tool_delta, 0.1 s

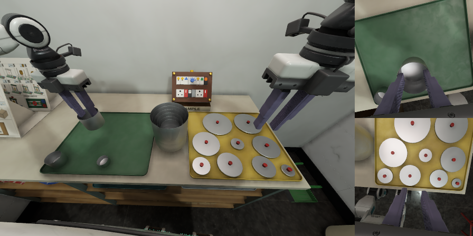R 239 238 208, 0 100 0, 100 0 -10, 32. L -344 315 328, -1 100 0, 100 1 -10, 43. Base. Head 6 46. Camera 506, 0 72 69, 100 0 0

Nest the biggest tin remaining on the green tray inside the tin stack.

R500500500500500500500 L508549483499500500501 B500500500 E500500
